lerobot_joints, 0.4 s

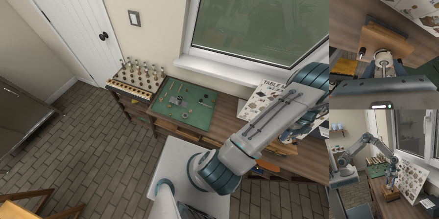R joints 25 50 -26 87 -7 55 -67, 402 -433 121, -41 -21 -89, 46 -89 0, 51. Torso joints 540. Base. Camera -14 173 755, 47 18 -87, 35 -94 0
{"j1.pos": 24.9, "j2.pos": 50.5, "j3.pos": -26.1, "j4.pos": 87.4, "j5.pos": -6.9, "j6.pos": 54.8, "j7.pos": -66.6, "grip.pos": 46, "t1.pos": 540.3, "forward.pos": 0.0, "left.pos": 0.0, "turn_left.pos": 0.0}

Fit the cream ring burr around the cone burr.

{"j1.pos": 24.8, "j2.pos": 51.1, "j3.pos": -25.9, "j4.pos": 87.3, "j5.pos": -6.8, "j6.pos": 54.3, "j7.pos": -66.2, "grip.pos": 37, "t1.pos": 540.3, "forward.pos": 0.0, "left.pos": 0.0, "turn_left.pos": 0.0}
